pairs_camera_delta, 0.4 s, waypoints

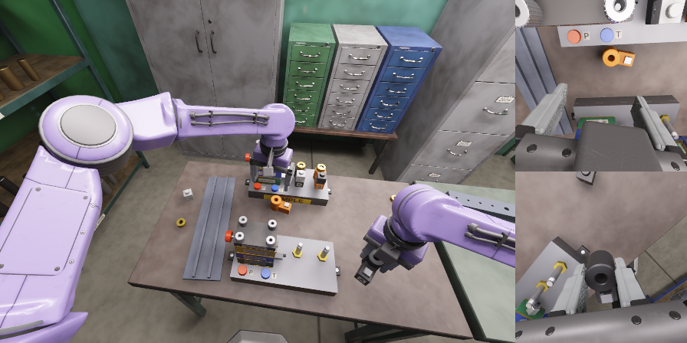R 278 206 508, 1 67 74, 72 51 -47, 38. L 39 28 641, 0 68 74, 93 27 -24, 90. Base. Camera 670, 0 -67 -74

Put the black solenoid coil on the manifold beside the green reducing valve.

R: position x=-145 y=-42 z=+28 rotation rx=-0.2 ry=-21.3 rz=-23.3 grip=-10 | L: position x=+1 y=+3 z=+26 rotation rx=+0.7 ry=+0.1 rz=+0.0 | base forward=+0 left=+0 turn_left=+0.0
